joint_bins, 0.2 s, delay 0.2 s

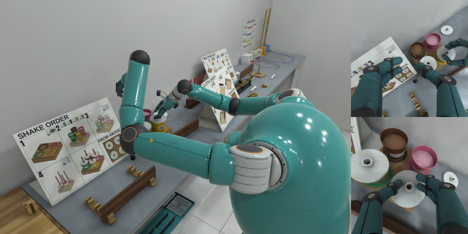R joints 66 36 -30 95 -144 86 -73, 644 -123 144, 64 12 -75, 43 -88 22, 28, tips 0 -23 146, 12 21 147, -12 23 147. L joints 93 36 -33 81 56 -93 100, 649 60 322, 60 -23 -77, -58 -79 -22, 29, tips 0 23 146, 12 -22 146, -12 -23 146. Torso joints 468. Base. Camera -80 709 722, 52 -71 -48, -81 -59 0

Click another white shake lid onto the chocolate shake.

131 130 129 132 131 133 130 56 128 129 128 128 127 128 128 127 128 128 128 128 128 128 128 128 57 128 128 128 128 128 128 128 128 128 128 128 128 128
